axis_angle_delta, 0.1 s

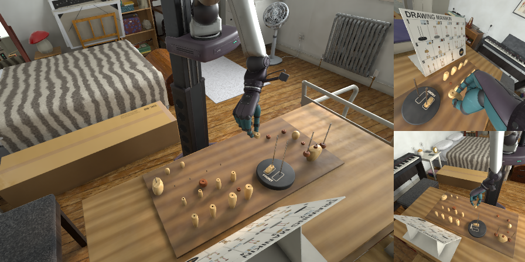R 470 -242 191, 26 1 -97, 1 -100 0, 6, tips 15 31 124, 16 61 125, 7 44 67, -10 41 60, -21 40 54. Base. Camera 764 -793 721, -55 53 -64, 74 67 -8

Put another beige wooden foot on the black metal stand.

position: 2.2 0.0 1.2; rotation: 0.00 -0.01 1.00 16.5; gripper: 0.0; thumb: 0.1 0.8 -0.2; index: 0.1 -0.8 -0.2; middle: 0.0 0.1 -0.2; ring: 0.0 0.1 -0.2; little: 0.0 0.0 -0.1
